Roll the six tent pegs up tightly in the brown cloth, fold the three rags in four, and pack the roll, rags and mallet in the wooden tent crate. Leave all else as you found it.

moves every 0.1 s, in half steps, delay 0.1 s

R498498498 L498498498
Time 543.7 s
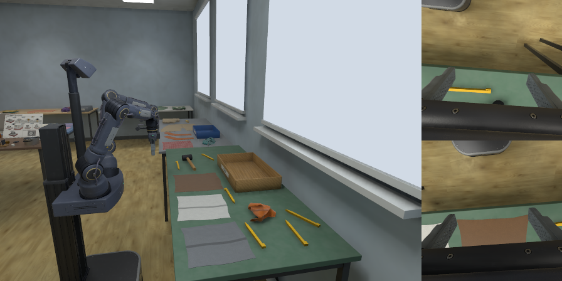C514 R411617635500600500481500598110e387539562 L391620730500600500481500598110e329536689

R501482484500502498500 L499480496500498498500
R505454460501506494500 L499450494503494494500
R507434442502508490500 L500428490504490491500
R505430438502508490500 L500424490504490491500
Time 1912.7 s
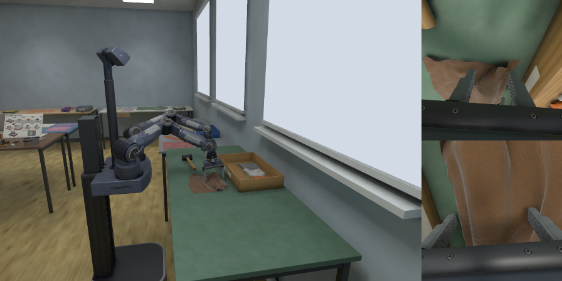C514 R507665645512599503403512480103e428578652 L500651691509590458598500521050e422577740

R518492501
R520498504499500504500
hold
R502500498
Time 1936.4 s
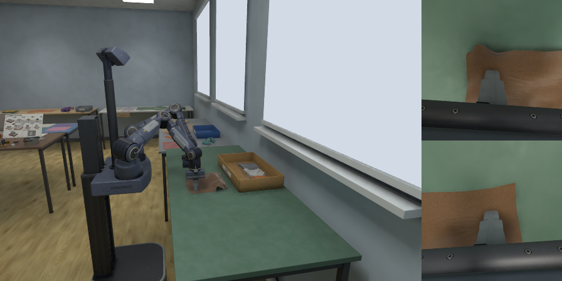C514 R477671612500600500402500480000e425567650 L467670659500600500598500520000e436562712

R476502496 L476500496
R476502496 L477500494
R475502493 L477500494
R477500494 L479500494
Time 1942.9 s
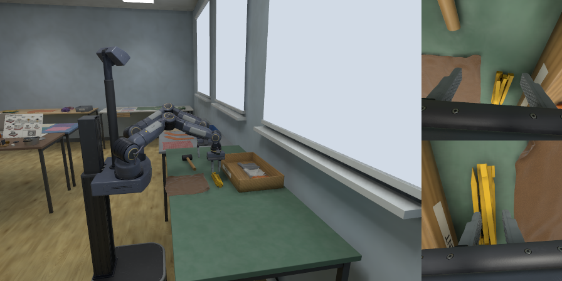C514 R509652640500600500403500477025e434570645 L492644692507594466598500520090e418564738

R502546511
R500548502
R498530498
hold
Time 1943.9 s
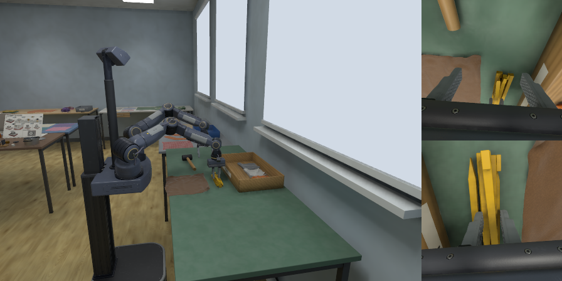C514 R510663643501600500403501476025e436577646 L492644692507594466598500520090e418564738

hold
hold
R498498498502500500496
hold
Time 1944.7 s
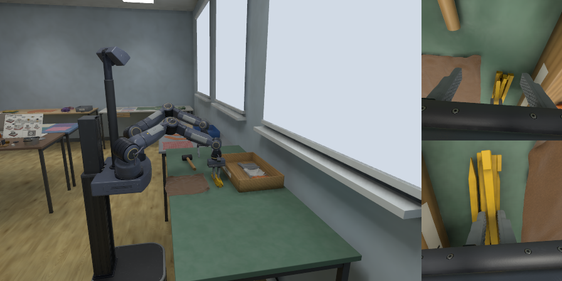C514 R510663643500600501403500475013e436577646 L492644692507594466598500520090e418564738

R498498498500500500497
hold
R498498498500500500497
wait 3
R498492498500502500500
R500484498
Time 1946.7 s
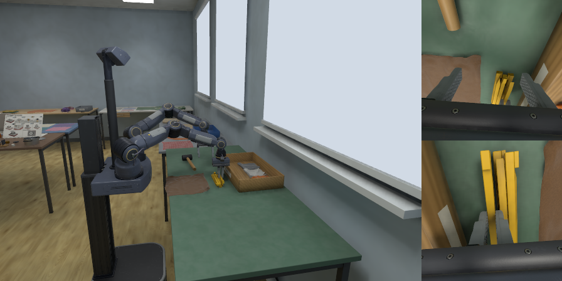C514 R517663644500600500401500484011e442581643 L492644691507594466598500520090e418564738

hold
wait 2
R498500498
hold
hold
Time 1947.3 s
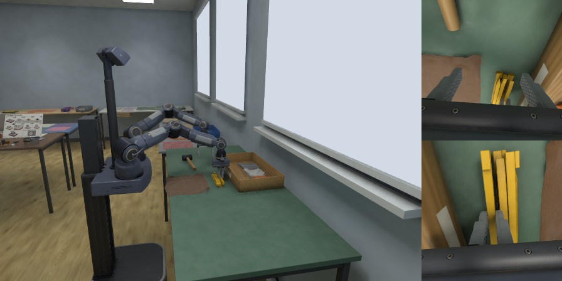C514 R517664644500600500401500484011e442581643 L492644692507594466598500520090e418564738

R498500498
R498502498
hold
R498500498
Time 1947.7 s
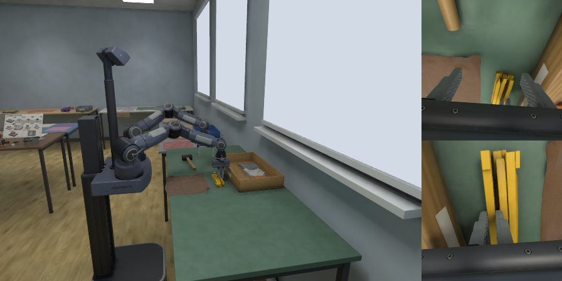C514 R517664644500600500401500484011e442582643 L492644692507594466598500520090e418564738

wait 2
R498500500500500500504
hold
R498498498
hold
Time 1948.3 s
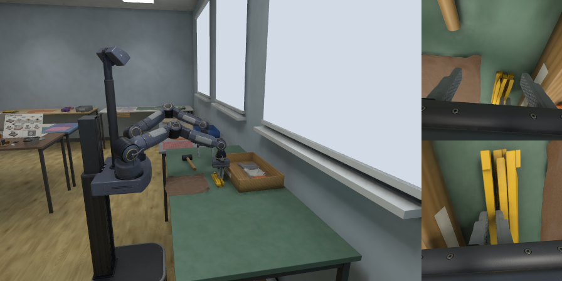C514 R517665644500600500401500483011e442582643 L492644692507594466598500520090e418564738

hold
hold
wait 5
R498494498
hold
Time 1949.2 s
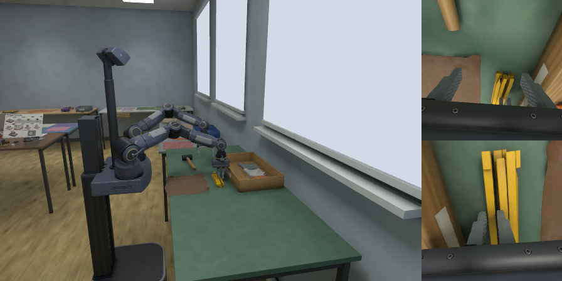C514 R517665644500600500401500484015e442582643 L492644692507594466598500520090e418564738

R498494498
hold
R498498498
hold
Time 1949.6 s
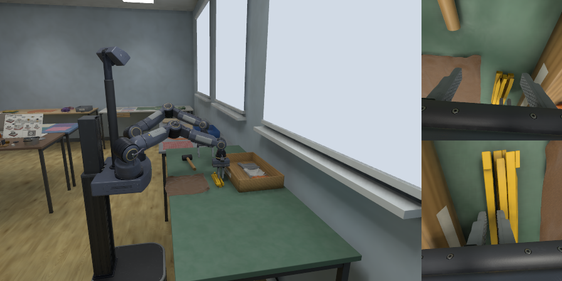C514 R517664644500600500401500484015e442582643 L492644692507594466598500520090e418564738

R496496497500500500503
R496492499
R494488499502500500512
R492490499
R490494500500500500513
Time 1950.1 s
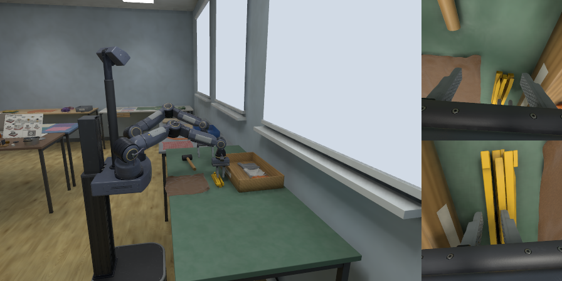C514 R517662645500600500401500484027e441581643 L492644692507594466598500520090e418564738

R488496500500498500500
R486498499500498500512
R486498499500498500500
R487498502500498500512
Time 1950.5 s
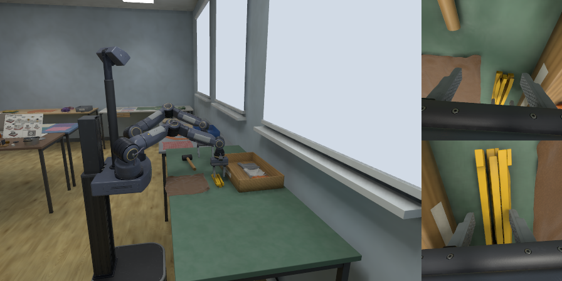C514 R514662645500600500402500483052e439579644 L492644692507594466598500520090e418564738

R487496502500498500500
R488496500500498500500
hold
hold
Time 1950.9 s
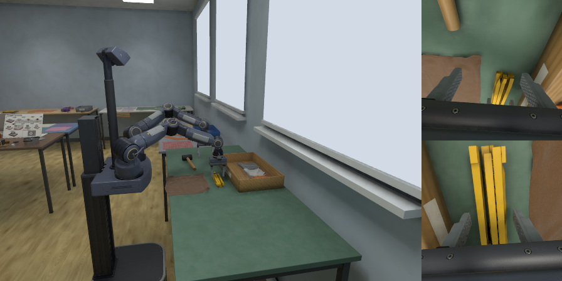C514 R512662646500600500402500481064e437578646 L492644692507594466598500520090e418564738

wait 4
R499500496
hold
hold
hold
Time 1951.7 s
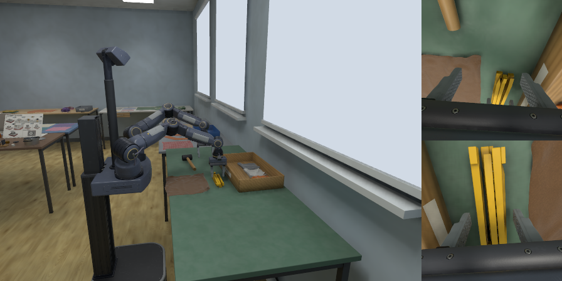C514 R512662645500600500402500481064e437578645 L492644692507594466598500520090e418564738

R498510500
R498524500502500500497
R498532502
R498530502
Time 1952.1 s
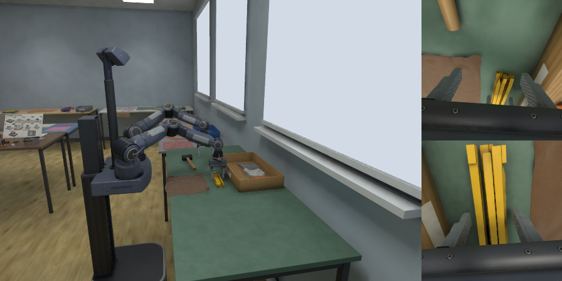C514 R512665645500600500402500481064e438579645 L492644692507594466598500520090e418564738

R498516500
R498504498
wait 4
R498500498
R498502498
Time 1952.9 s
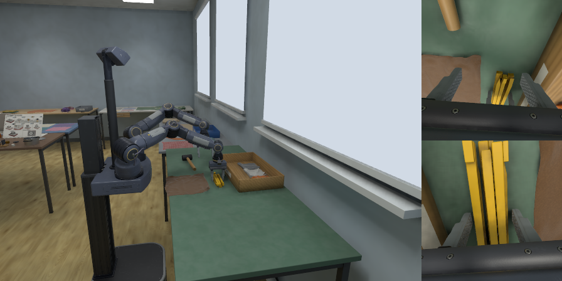C514 R512668646500600501402500481061e439582646 L492644692507594466598500520090e418564738

R498506498498500500497
R498506498
R499504496
hold
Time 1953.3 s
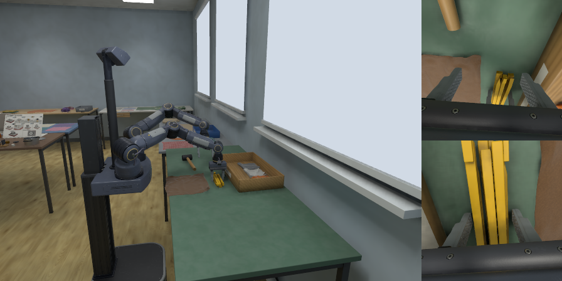C514 R512670646500600500402500481061e439583646 L492644692507594466598500520090e418564738

R498500498
hold
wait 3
R498498498500500498496
hold
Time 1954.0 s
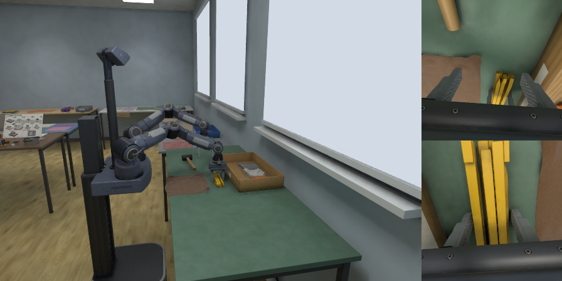C514 R512670646500600500402500481058e439583646 L492644692507594466598500520090e418564738

R496498497502500500496
R496498497502500500500
R498498498500500500496
hold
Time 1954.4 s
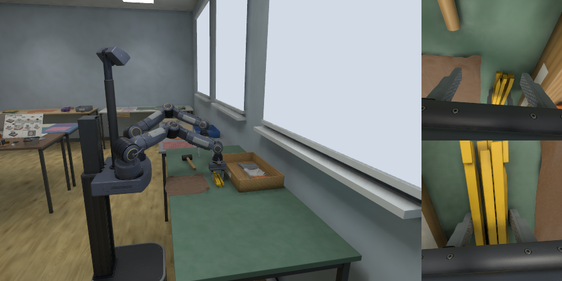C514 R512670646500600500402500481054e438582646 L492644692507594466598500520090e418564738

R496498497500500500496
R496498497500500500497
R496498497500500500496
hold
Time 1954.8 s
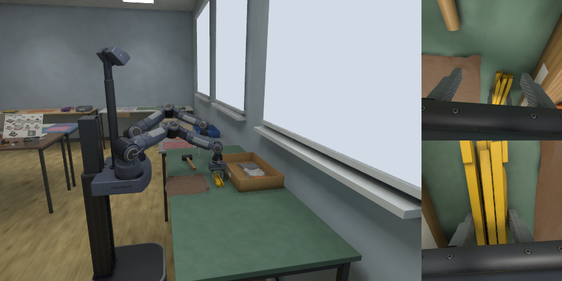C514 R512670646500600500402500481050e438582646 L492644692507594466598500520090e418564738

hold
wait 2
R496498497
R496498497500500498496
hold
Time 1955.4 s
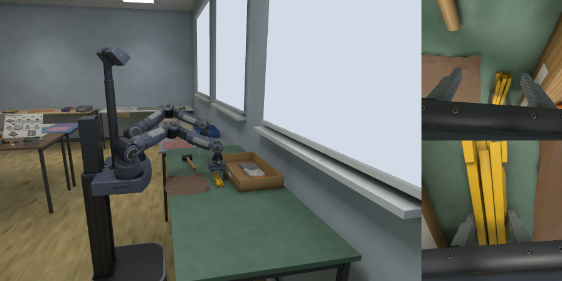C514 R511670646500600500402500481046e438582646 L492644692507594466598500520090e418564738

R496498497502500500496
hold
R496500497
R496500499500500500496
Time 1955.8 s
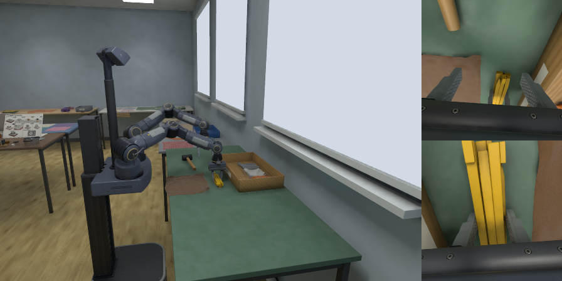C514 R511670645500600501402501481042e438582646 L492644692507594466598500520090e418564738

hold
R498498498500500500496
hold
hold
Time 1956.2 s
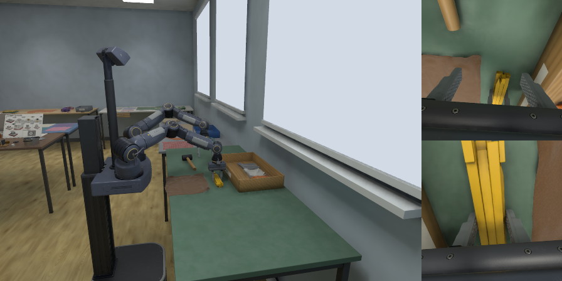C514 R511670646500600500402500481042e438582646 L492644692507594466598500520090e418564738

R498498498500500500496
hold
R498498498500500500496
hold
hold
hold
R498498498500500500505
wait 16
R498496498500500500504
hold
R498494498
R498492498
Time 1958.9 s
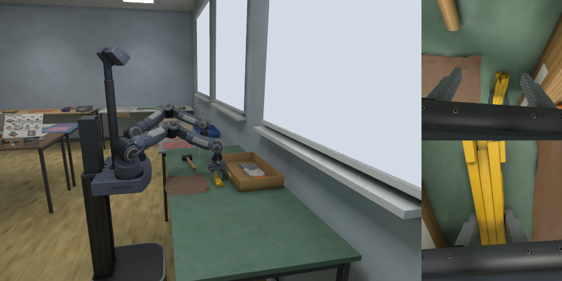C514 R511670645500600500402500481039e438582646 L492644692507594466598501520090e418564738

R498492498
R498492500
R498490500
R498490498
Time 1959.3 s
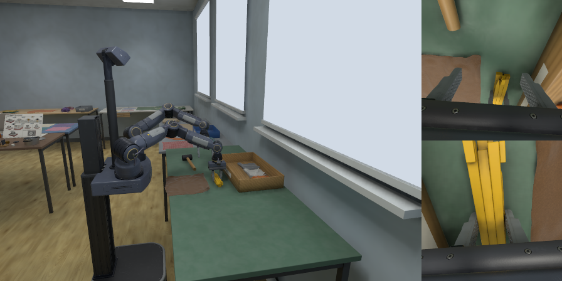C514 R511669646500600500402500481038e438581646 L492644691507594466598500520090e418564738

R498490498
R498490498
hold
hold
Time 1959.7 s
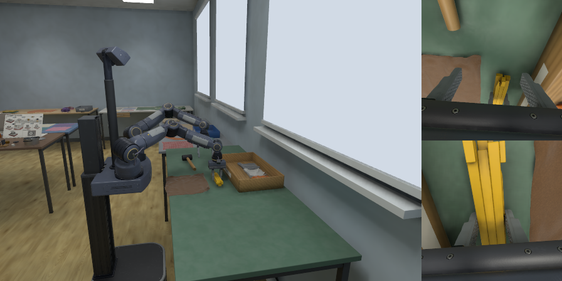C514 R511667646500600500402500481038e437580646 L492644692507594466598500520090e418564738

hold
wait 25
R491494496
R481492494
R475492493
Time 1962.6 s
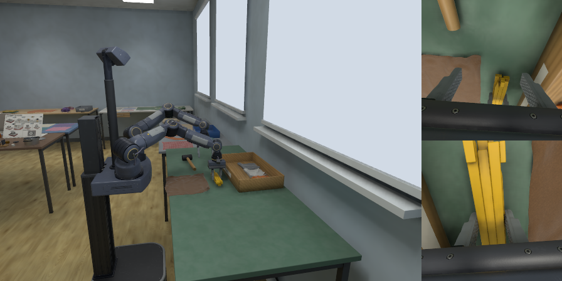C514 R510667645500600500402500481038e437580647 L492644691507594466598501520090e418564738

R475494493e479496512
R476496496
R476498496500498500500
R477498494
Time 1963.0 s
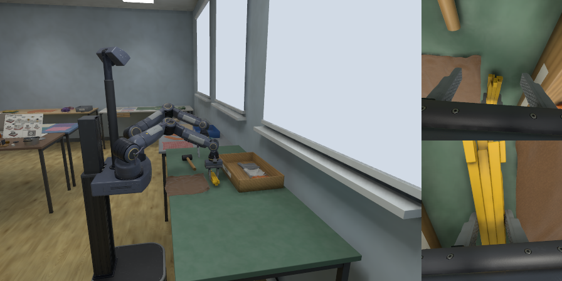C514 R505666645500600500402500481038e432578649 L492644692507594466598501520090e418565738

R475498493
R475496493
R477496494
R476498496
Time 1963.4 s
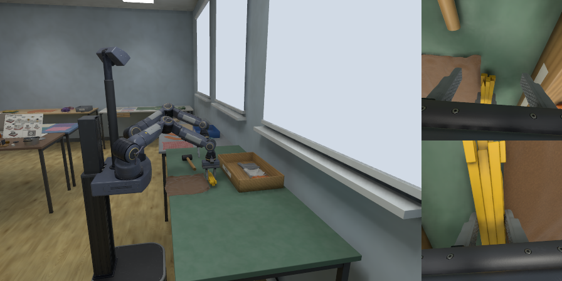C514 R500666644500600500402500480038e429576651 L492644692507594466598500520090e418565738

R476498496
R476498496
R476498496
R477498494
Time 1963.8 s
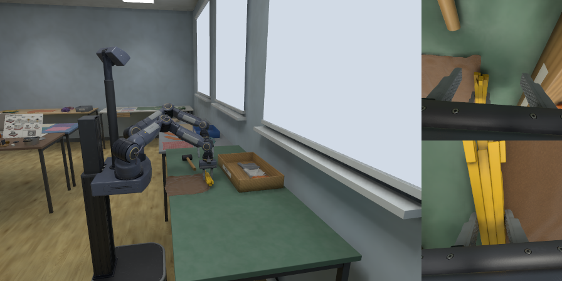C514 R495666643500600500402500480038e425574653 L492644692507594466598501520090e418565738

R477496494
R477498494
R477502494
R477506494
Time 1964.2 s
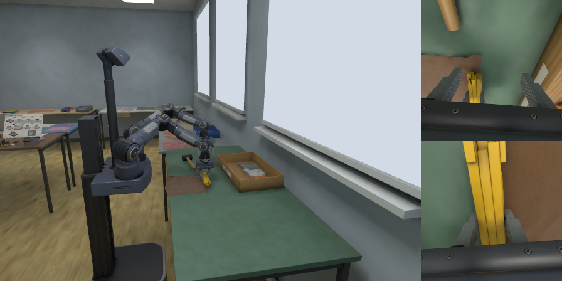C514 R491666642500600500402500480038e422572654 L492644692507594466598501520090e418565738

R479506494
hold
R494498497
hold
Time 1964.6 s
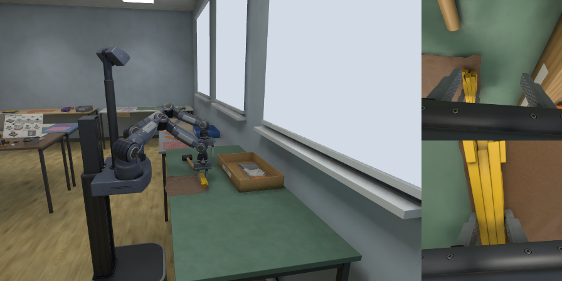C514 R487667642500600500402500480038e419572655 L492644692507594466598500520090e418565738

R498498498
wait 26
R498500498
R498502498
R498504498
R498504498
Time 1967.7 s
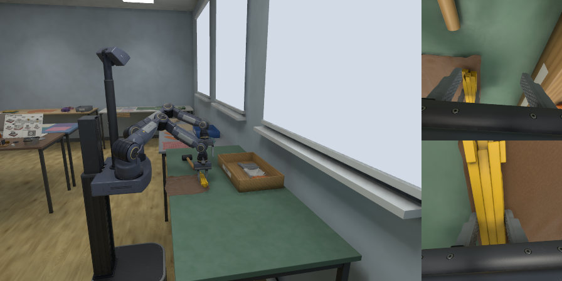C514 R487668642500600500402500480038e419572655 L492644692507594466598500520090e418565738

R498504498
hold
R498500498
R498500498
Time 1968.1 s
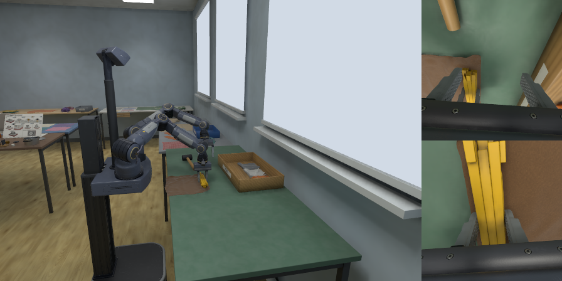C514 R487669642500600500402500480038e420572655 L492644692507594466598500520090e418565738

hold
R498500500
R498500500
R498500498
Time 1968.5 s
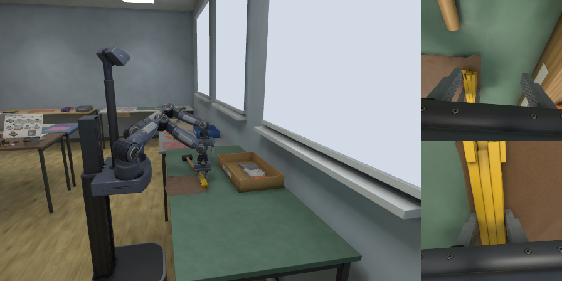C514 R487670642500600500402500480038e420573655 L492644692507594466598500520090e418565738

hold
hold
hold
R498500498500500500510
R498500498500500500505
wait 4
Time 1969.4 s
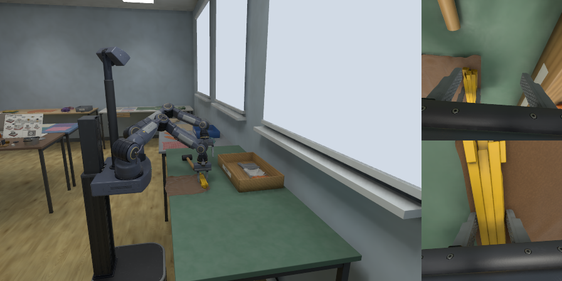C514 R487670642500600500402500480043e420573655 L492644692507594466598500520090e418565738

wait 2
R498498498500500500505
hold
R498496498500500500509
R498494498
R498492498500500498510
R498486498
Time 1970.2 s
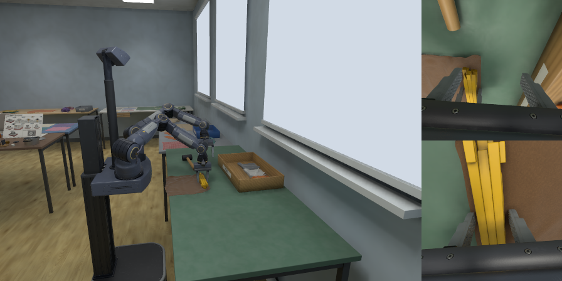C514 R487669642500600500402500480052e420573655 L492644692507594466598500520090e418565738

R498478500500500500500
R498472498
R500466498
R498462498
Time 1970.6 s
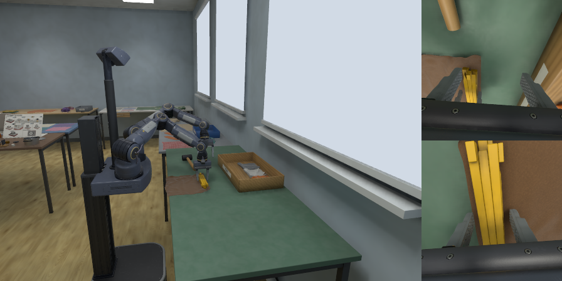C514 R487666642501600500402501480054e418570655 L492644692507594466598500520090e418565738

R498462498
R498474498
R498488498
R498498498
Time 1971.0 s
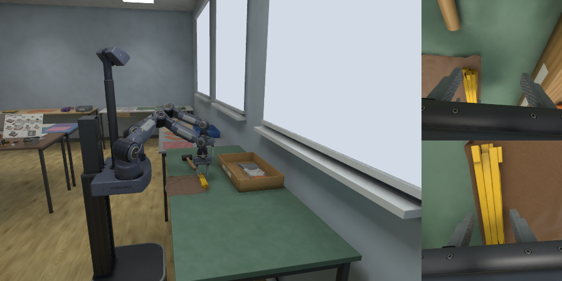C514 R487659642501600500402501480054e417566654 L492644691507594466598500520090e418565738

hold
hold
hold
R495492473 L484502485506500501494
R491486448500498500497 L471506472512500502488
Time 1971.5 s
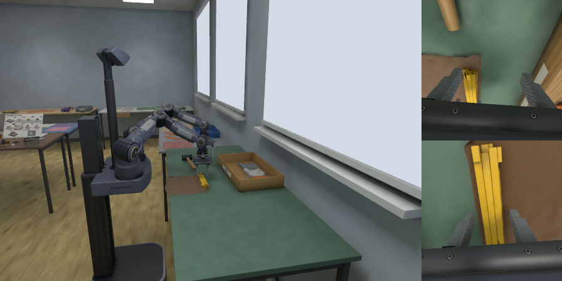C514 R487658642500600500402500480054e417566654 L492644692507594466598500520090e418565738

R490484435 L466506465514500501500e501478486
R492484435e512486488 L463506467514500503482
R491484437 L465506469514500503500
R489484437500500502496 L465506469514500503494
